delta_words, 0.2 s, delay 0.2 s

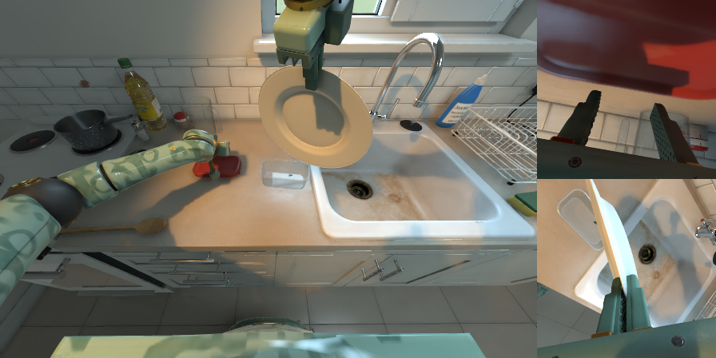R 78 124 337, 24 90 36, 49 -44 75, 3. L -186 441 529, 0 67 75, -100 -1 0, 55. Camera 1390, 0 76 65, 100 0 0

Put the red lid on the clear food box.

R right 63 up 3 away 17 tipnear 6 cw 15 tipleft 5 close 3 L right 2 up 27 near 1 tipnear 7 cw 9 tipleft 8 open 12
